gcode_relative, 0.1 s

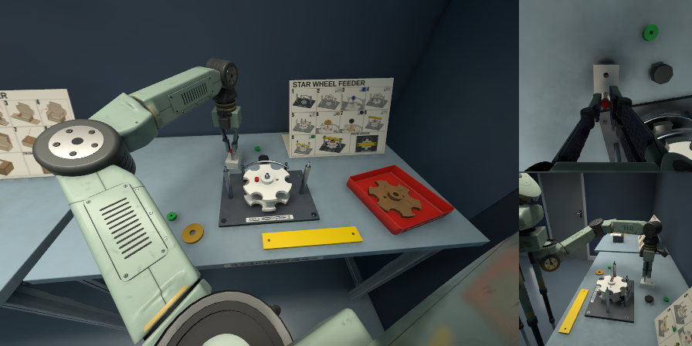R 762 -169 87, 0 0 -100, -53 -85 0, 13. Base. Head -25 43. Camera 231 -35 463, 66 -31 -69, -43 -90 0

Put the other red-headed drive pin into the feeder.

G91 G1 X0.2 Y0.2 Z4.8 A0.0 B0.0 C0.0 S0.0
